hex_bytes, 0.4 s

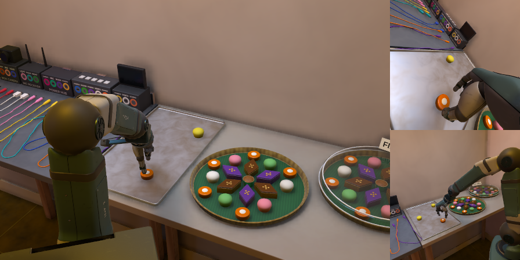R -171 793 1063, 4 100 0, 10 0 100, 30, tips 15 16 124, 15 78 125, 7 43 74. Base. Camera 849, -2 54 84, 100 3 0

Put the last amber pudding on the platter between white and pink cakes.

80A7FF8E2800800800AF4800800800800800800800800800800800800
